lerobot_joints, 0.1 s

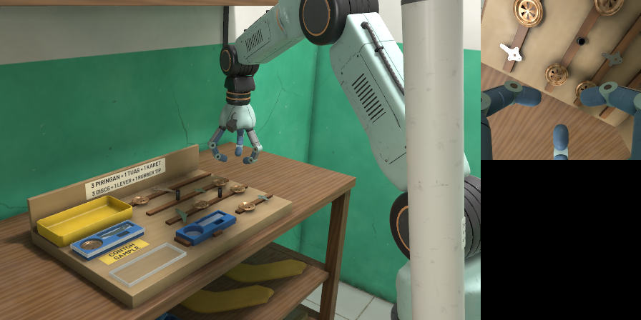R joints 20 26 81 4 63 -22, 510 -188 112, 0 0 -100, 100 0 0, 47, tips 0 -32 133, 28 16 133, -27 16 133. Torso joints 164. Base. Camera -169 662 515, 58 -74 -35, -78 -63 3
{"j1.pos": 20.3, "j2.pos": 26.1, "j3.pos": 80.7, "j4.pos": 4.3, "j5.pos": 62.6, "j6.pos": -22.1, "grip.pos": 33, "thumb_x.pos": 0.0, "thumb_y.pos": -31.9, "thumb_z.pos": 132.8, "index_x.pos": 27.6, "index_y.pos": 15.7, "index_z.pos": 132.8, "middle_x.pos": -27.3, "middle_y.pos": 15.8, "middle_z.pos": 132.8, "t1.pos": 164.1, "forward.pos": 0.0, "left.pos": 0.0, "turn_left.pos": 0.0}

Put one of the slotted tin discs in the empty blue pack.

{"j1.pos": 20.3, "j2.pos": 26.3, "j3.pos": 81.9, "j4.pos": 4.4, "j5.pos": 61.2, "j6.pos": -22.1, "grip.pos": 34, "thumb_x.pos": 0.0, "thumb_y.pos": -31.0, "thumb_z.pos": 133.0, "index_x.pos": 27.8, "index_y.pos": 16.0, "index_z.pos": 132.9, "middle_x.pos": -27.6, "middle_y.pos": 16.0, "middle_z.pos": 132.9, "t1.pos": 164.1, "forward.pos": -0.2, "left.pos": 0.0, "turn_left.pos": 0.0}
